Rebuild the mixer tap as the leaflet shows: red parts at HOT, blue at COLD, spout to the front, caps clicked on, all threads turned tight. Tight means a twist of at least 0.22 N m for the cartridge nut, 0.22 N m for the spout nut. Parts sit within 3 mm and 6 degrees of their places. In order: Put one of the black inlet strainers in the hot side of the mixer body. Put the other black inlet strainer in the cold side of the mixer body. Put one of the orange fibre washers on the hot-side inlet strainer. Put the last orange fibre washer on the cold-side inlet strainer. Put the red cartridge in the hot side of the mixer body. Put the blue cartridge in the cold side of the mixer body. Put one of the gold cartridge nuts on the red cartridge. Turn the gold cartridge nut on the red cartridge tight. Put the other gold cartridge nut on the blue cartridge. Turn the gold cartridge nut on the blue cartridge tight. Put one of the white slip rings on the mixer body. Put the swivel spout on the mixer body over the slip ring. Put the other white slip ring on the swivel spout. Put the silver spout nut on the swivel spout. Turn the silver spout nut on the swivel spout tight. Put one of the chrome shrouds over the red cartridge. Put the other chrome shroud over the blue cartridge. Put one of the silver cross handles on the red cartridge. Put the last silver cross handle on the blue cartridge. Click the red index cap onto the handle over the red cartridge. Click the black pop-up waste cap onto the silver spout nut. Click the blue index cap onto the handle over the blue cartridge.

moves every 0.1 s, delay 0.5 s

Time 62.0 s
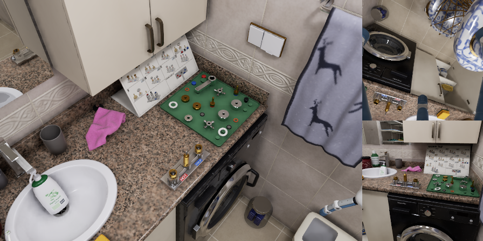C551 R618694326499600500431500428142t500418647i571541647m429541647e624651247

hold
R500497500
R500491500e500491500
R500482500e500482500
R500476500e500477500
R500473500e499477501
R499475500e499478501
R499479500e500479500
R500483500e501480500
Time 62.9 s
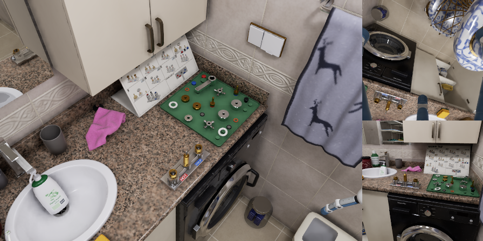C551 R618691326499600500431500428142t500418647i571541647m429541647e623650247

R500488500e501482499
R500494500
hold
hold
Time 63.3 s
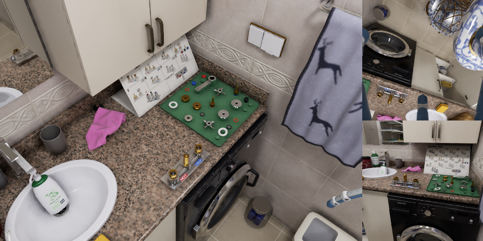C551 R618681326499600500431500428142t500418647i571541647m429541647e623640248

hold
hold
R496502500500502500500t500504500i497498500m503498500
R491505499500504500500t500509500i492495500m508495500
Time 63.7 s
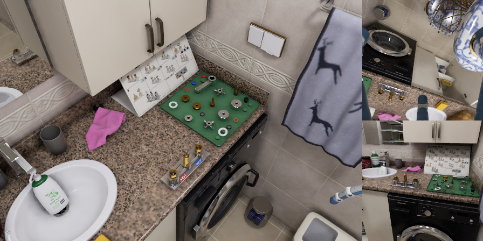C551 R618677326499600500431499428142t500418647i571541647m429541647e624633247

R483508498500505500500t500512500i490494500m510494500
R475512498500506500500t500510500i491495500m509495500
R464518497500507500500t500507500i491495500m509495500
R456523495500507500500t500505500i491495500m509495500
R450526494500507500500t500505500i491495500m509495500
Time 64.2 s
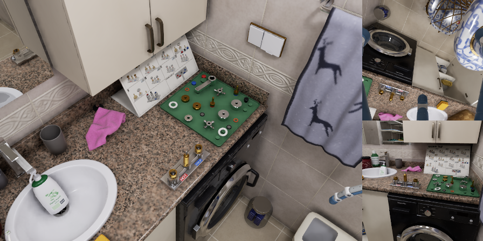C551 R617677326499600500430499429142t500421647i569540647m431540647e623633247

R445528494500507501500t500506500i491495500m509495500
R442529494500507501500t500507500i491495500m509495500
R441530494500507501500t500508500i491495500m509495500
R441530494500507501500t500508500i490494500m510494500
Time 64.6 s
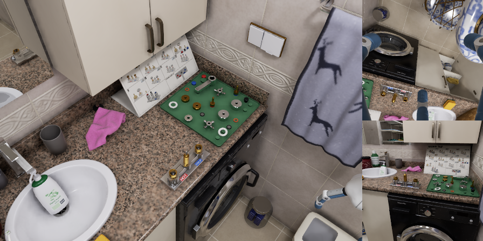C551 R604684325500600500423500436116t500433647i557533647m443533647e620631246

R441530493500507502500t500508500i490494500m510494500
R442529493500507502500t500508500i490494500m510494500
R443529494500507501500t500508500i489494500m511494500
R445528495501507501500t500510500i489494500m511494500
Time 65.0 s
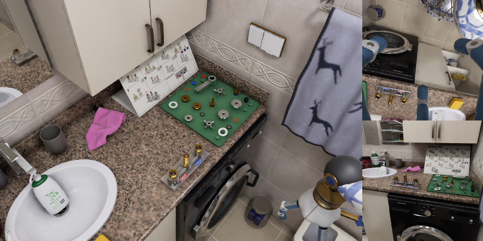C551 R580696322501600500417501444094t500441647i546527647m454527647e613628248

R448526495501507502500t500512499i489494499m511493499
R454523495500507502500t500512499i495497499m505497499
R460520496500507502500t500512500i495497500m505497500
R469515497501507502500t500511500
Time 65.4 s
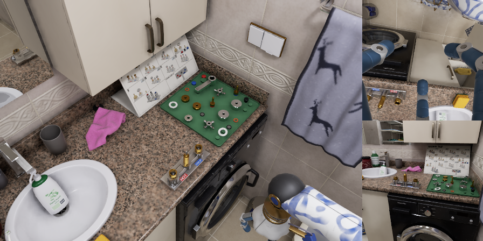C551 R555709319501600499411501454070t500451647i535520647m465520647e601623255

R476511497501506501500t500502500i496497499m504498499
R483507498500505501500t500513495i480489491m520489491
R490504500500503501500t500504500i499499500m501500500
R496502500t500510497i490494495m510494495
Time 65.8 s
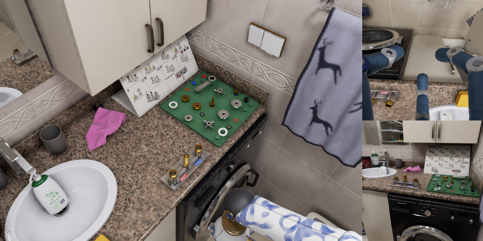C551 R536719318501600499407501462046t500463646i524514647m476514647e584620264

Rt500496503i509505504m491505504
Rt500498502
hold
hold
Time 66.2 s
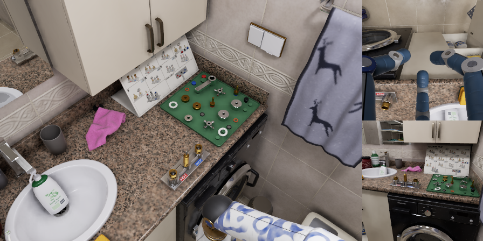C551 R525724317501600500404501472020t500476644i513508643m487508643e575621268

B503498497
B508495491
B515492485
B520489479
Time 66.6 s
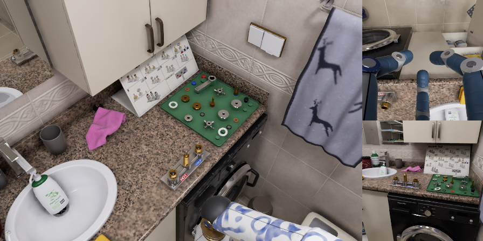C551 R524725317500600500404500472028t500476647i518511646m482511646e574621268

B526485473
B530482468
B535480463
B539478459
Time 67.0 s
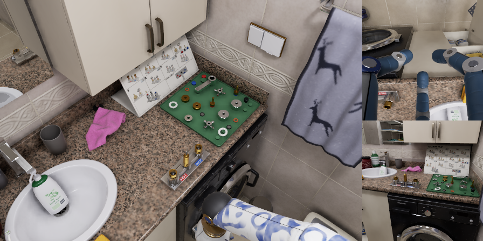C551 R525725320500600500404500473031t500476647i520512647m480512647e574621270

B542475455
B544473453
B545473451
B546473451
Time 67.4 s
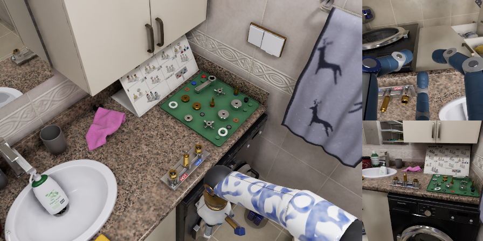C551 R527725339500600500402500482031t500476647i520512647m480512647e572621283

B547472451
B545472452
B544473453
B541476456
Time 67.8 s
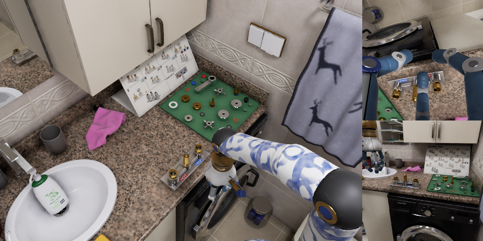C551 R534725367500600500400500495031t500476647i520512647m480512647e571621305

B538478460
B534480464
B529483469
B524486474
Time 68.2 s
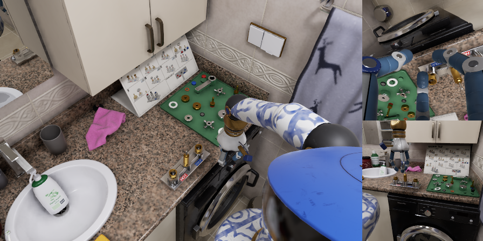C551 R546725397500600500400500510031t500476647i520512647m480512647e574621330

B519489480
B513493486
B507496493
hold
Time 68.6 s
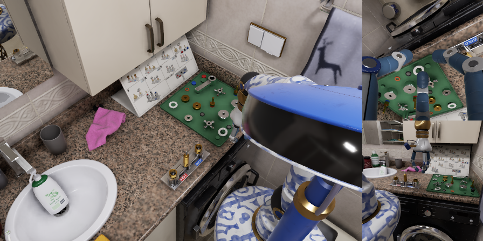C551 R559725419500600500402500521031t500476647i520512647m480512647e578621350

hold
hold
hold
hold
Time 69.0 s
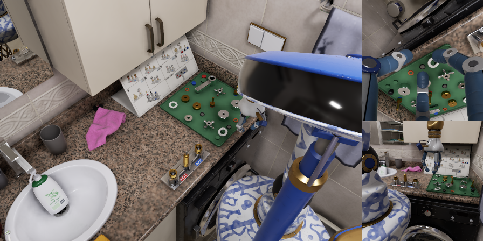C551 R566725428500600500404500527031t500476647i520512647m480512647e582621360

R499503503500508500500t500501500i499500500m501499500
R498507508500517500500
R496513516500525500500t500501500
R494519523500530500500
R491526531501533500500
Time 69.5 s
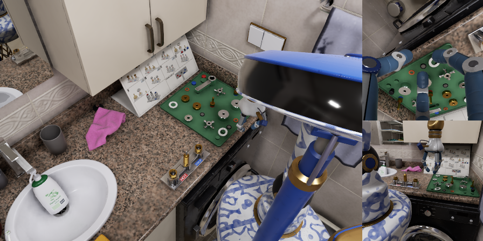C551 R566725428500600500404500527031t500476647i520512647m480512647e582621361

R490530536501533500500
R490530537501534500500
R490528534501534500500
R492523527501533500500
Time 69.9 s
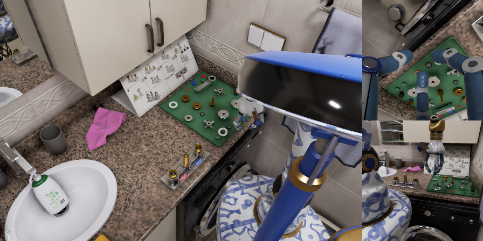C551 R565728432500600499412500547030t500477647i520512647m480511647e579621365

R494518521501532500500
R496511514502525500500
R498507509502517501500
R499503504501509501500
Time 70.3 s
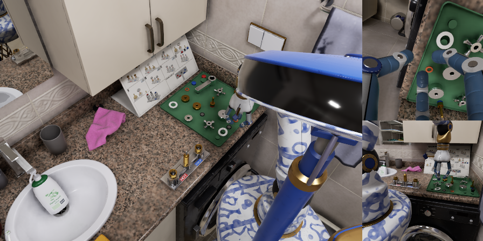C551 R561738444500600499440501580029t500477647i520512647m481511647e568628383

hold
hold
hold
R500503500
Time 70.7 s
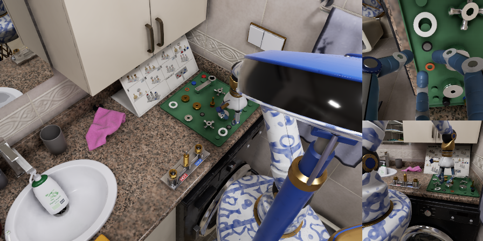C551 R558748456501600500488501599029t500477647i520512647m481511647e560635392

R499508500
R499514500
R500519500
R500520501
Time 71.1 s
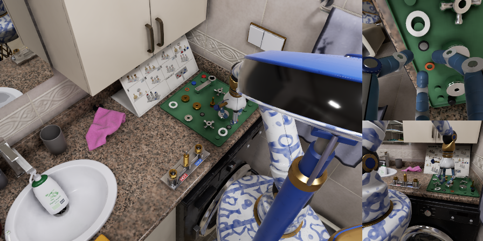C551 R558748457500600500496500600029t500477647i520512647m481511647e559636393

R500518500
R500514500
R500511500
R500507500
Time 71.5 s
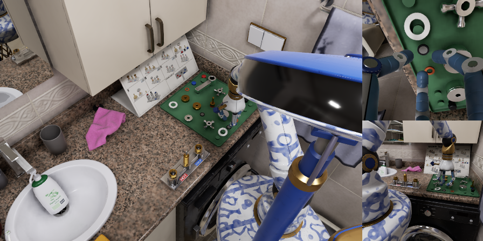C551 R557753457500600500495500600029t500477647i520512647m481511647e559637395

R500504500
hold
R500501500t500503500i498498500m502499500
Rt500505500i496497500m504498500
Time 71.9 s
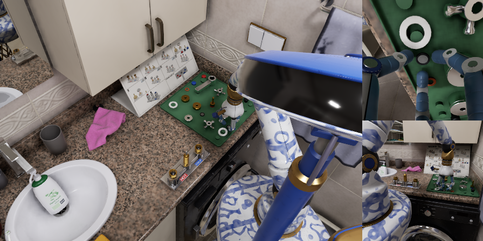C551 R557760457500600500495500600029t500477647i520512647m481511647e557640399

Rt500506500m504498500
Rt500505500i496498500m504498500
Rt500505500i496498500m504498500
Rt500505500i496498500m504498500
Rt500505500i496497500m504498500
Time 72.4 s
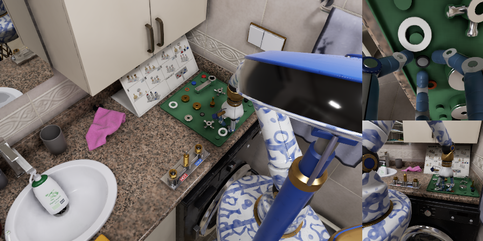C551 R557762457500600500495500600029t500478647i519511647m481511647e557641400

Rt500501500i499500500m501500500
Rt500503498i496497497m504497497
Rt500505497i493496496m507496496
hold
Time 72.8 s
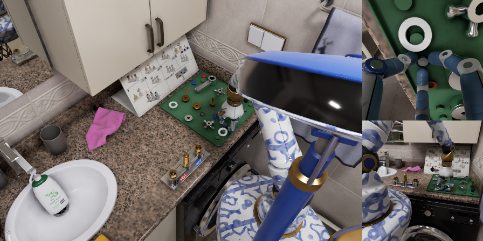C551 R557762457500600500495500600017t500484647i515509647m485509647e557641400

Rt500505498
Ri493497497m507497497
Rt500504498i492496496m508496496
Rt500505497i491495495m509495495
hold
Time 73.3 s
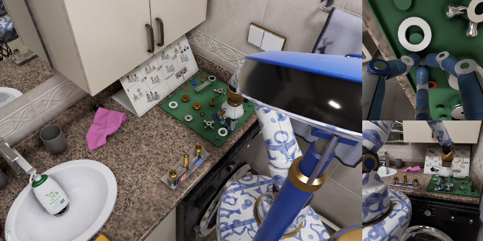C551 R557761457500600500496500600008t500489645i511506645m489506645e557641400

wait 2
R500500500
hold
R500498500
R500497500e497499497
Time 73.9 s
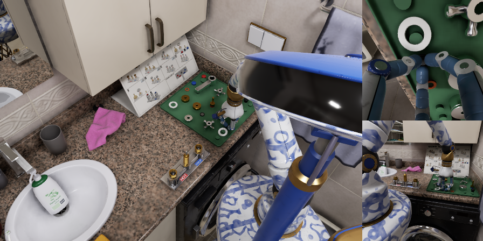C551 R557761458500600501496499600007t500490645i511506645m489506645e557641400

R501494500
R500491499
R498486497500498500500
R495483494500496500500
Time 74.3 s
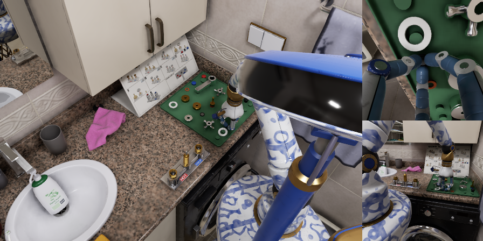C551 R557761457500600500496500600007t500490645i511505645m489506645e557641400

R489481489500492500500
R483480482500487500500
R475481473500484500500
R469481466500483500500
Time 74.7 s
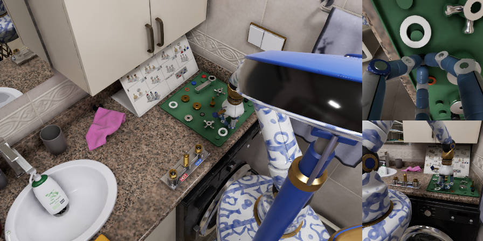C551 R557758457500600500495500600007t500490645i511505645m489506645e557640399

R463479461499482499500
R461478459499482499500
R460478457499483500500
R460478457499483500500
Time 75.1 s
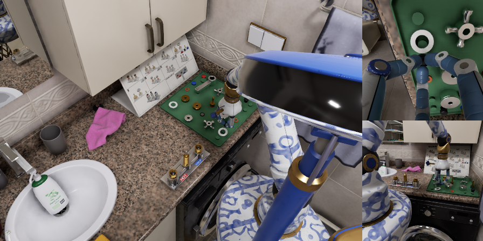C551 R552750451499600501481499598007t500490645i511505645m489506645e558635391

R461478457499482500500
R461479458499482500500
R463482460499483500500
R465487463499482500500
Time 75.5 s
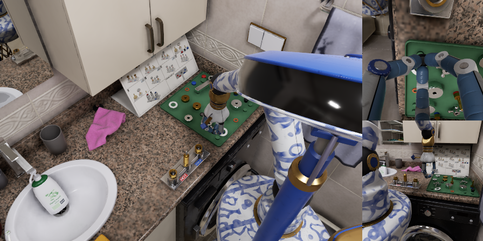C551 R536741434500600501456499590007t500490645i511505645m489506645e560628378

R468497466499483501500
R471505468499483501500
R474513472499483500500
R478518476499482500500
